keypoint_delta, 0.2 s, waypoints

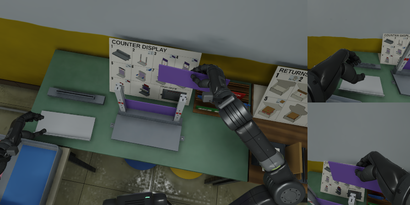R 153 741 396, -55 72 42, 29 -30 91, 0, tips 17 44 122, 21 59 127, 4 56 126, -12 65 122, -28 67 110. L -429 928 273, 55 75 37, 28 24 -93, 37, tips 15 -21 125, 21 -73 125, 4 -73 125, -12 -73 122, -28 -76 109. Base. Camera 1163, 2 93 37, 100 -2 0

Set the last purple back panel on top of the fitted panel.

R445491493502500500501500500t501512494i499493497m501494497r500500500l500500500 L500500500501501496498499504t500500500i500500499m500500500r500500500l500500500 B500500500
